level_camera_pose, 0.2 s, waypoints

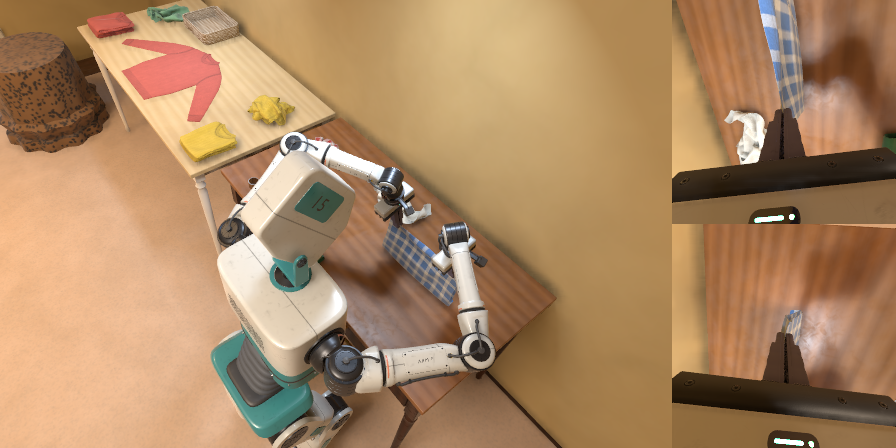R 405 1146 769, 23 96 18, -75 29 -59, 2. L 249 1145 964, 23 96 18, -75 29 -60, 2. Base. Camera 2118, 3 77 64, 100 -3 0
R601787442523596518425529441002 L562786491523596518425529440002 B500500500

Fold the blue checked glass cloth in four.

R594796437520597516425526440000 L555796486519597516424525440001
